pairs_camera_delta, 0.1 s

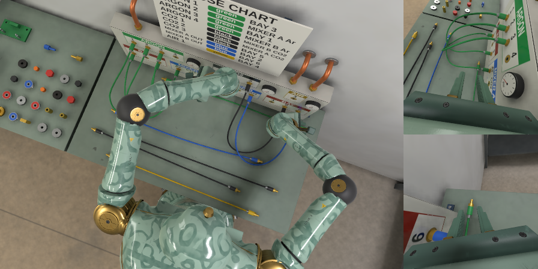R 405 -22 1217, 64 5 77, 1 100 -7, 29. L -53 -176 1083, -61 -9 79, 34 -93 15, 28. Base. Camera 2072, 0 -16 -99

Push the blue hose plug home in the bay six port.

R: position x=+13 y=-5 z=+23 rotation rx=-0.4 ry=+0.2 rz=+0.0 grip=+2 | L: position x=+0 y=-1 z=+1 | base forward=+0 left=+0 turn_left=+0.0
